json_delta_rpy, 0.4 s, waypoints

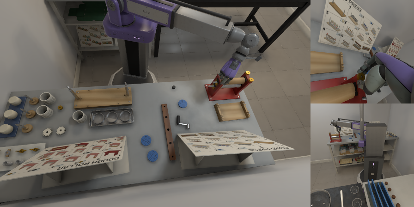R 394 678 1036, 0 1 -100, 92 -40 0, 15, tips 9 29 121, 24 57 121, 6 62 123, -8 28 64, -17 31 56. Base. Camera 933 317 1705, -44 -1 -90, -16 98 7

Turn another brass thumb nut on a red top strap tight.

{"arm": {"position": {"x": 0.9, "y": -3.1, "z": 0.2}, "rotation": {"roll": -0.5, "pitch": -0.2, "yaw": -9.0}, "grip": 0.01, "thumb": {"thumb_x": 18.2, "thumb_y": 30.5, "thumb_z": -14.8}, "index": {"index_x": -2.1, "index_y": -9.4, "index_z": -3.3}, "middle": {"middle_x": -1.1, "middle_y": -17.0, "middle_z": -8.4}, "ring": {"ring_x": -0.4, "ring_y": 0.0, "ring_z": -1.4}, "little": {"little_x": 0.9, "little_y": -0.3, "little_z": 1.4}}, "base": {"forward": -0.1, "left": -0.3, "turn_left": 0.0}}
